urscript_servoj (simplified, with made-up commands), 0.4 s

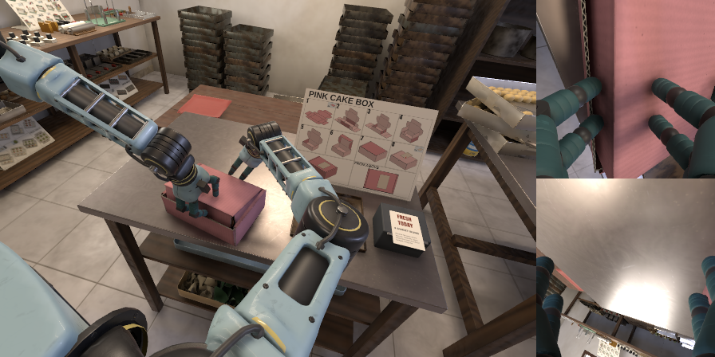R joints 76 21 -81 64 -109 49 58, 688 -46 946, 51 36 -78, -86 31 -42, 112, tips 19 -66 131, 19 69 130, -19 66 131, -19 -66 131. L joints 116 11 -121 106 -96 58 90, 474 -5 955, 38 -3 -92, 92 -10 38, 40, tips 18 29 131, 19 -27 131, -19 -28 131, -19 29 131. Torso joints 707. Base. Camera 76 -277 1447, 73 19 -66, 32 -94 8
right: servoj([1.3350, 0.3689, -1.4198, 1.1199, -1.9001, 0.8618, 1.0042])
right: rq_move(0)
right: set_thumb([0.019, -0.066, 0.131])
right: set_index([0.019, 0.069, 0.130])
right: set_middle([-0.019, 0.066, 0.131])
right: set_ring([-0.019, -0.066, 0.131])
left: servoj([2.0244, 0.1920, -2.1164, 1.8448, -1.6675, 1.0087, 1.5638])
left: rq_move(164)
left: set_thumb([0.018, 0.029, 0.131])
left: set_index([0.019, -0.027, 0.131])
left: set_middle([-0.019, -0.028, 0.131])
left: set_ring([-0.019, 0.029, 0.131])
set_torso([0.707])
set_base([0.000, 0.000, 0.0000])

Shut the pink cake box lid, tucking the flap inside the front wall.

right: servoj([1.3345, 0.3679, -1.4196, 1.1170, -1.8995, 0.8609, 1.0032])
right: set_index([0.019, 0.067, 0.131])
left: servoj([1.8943, 0.1810, -2.0598, 1.6382, -1.3905, 1.1009, 1.2644])
left: rq_move(174)
left: set_thumb([0.018, 0.025, 0.131])
left: set_index([0.019, -0.026, 0.131])
left: set_middle([-0.019, -0.024, 0.131])
left: set_ring([-0.019, 0.026, 0.130])
set_base([0.000, 0.000, -0.0003])
